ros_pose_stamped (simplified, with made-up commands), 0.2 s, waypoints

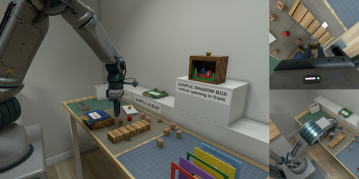R 485 35 107, 0 1 -100, -61 -79 -1, 20. Base. Camera 198 -605 408, 50 83 -26, 86 -52 -2
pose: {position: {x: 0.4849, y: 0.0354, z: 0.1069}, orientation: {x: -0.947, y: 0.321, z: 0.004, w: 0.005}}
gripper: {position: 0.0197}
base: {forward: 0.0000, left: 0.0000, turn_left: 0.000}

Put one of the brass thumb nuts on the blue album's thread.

pose: {position: {x: 0.4811, y: 0.0896, z: 0.1078}, orientation: {x: -0.997, y: 0.082, z: 0.001, w: 0.005}}
gripper: {position: 0.0002}
base: {forward: -0.0001, left: 0.0000, turn_left: 0.000}
